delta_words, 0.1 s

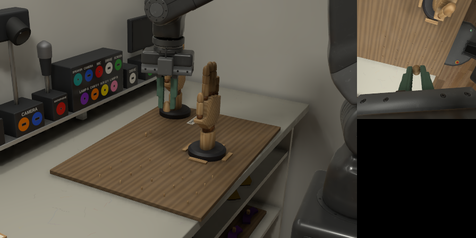R -16 374 1021, 0 100 0, 99 0 -13, 16. Base. Camera 585, 1 38 93, 100 -3 0

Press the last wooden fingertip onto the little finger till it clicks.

R right 23 up 32 away 34 cw 5 close 16 B500500500
